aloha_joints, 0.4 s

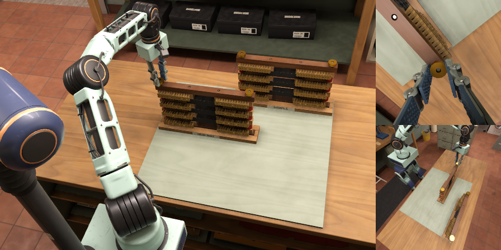R joints -41 51 -53 69 39 78 105, 616 137 1088, 0 0 -100, -91 41 0, 27. Torso joints 428. Base. Camera -403 -382 2131, 60 26 -76, 27 -96 -11
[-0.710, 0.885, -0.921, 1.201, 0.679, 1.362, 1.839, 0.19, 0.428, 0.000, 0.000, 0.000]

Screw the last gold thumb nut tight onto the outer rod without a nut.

[-0.750, 0.928, -1.024, 1.199, 0.765, 1.402, 2.330, 0.13, 0.428, 0.000, 0.000, 0.000]
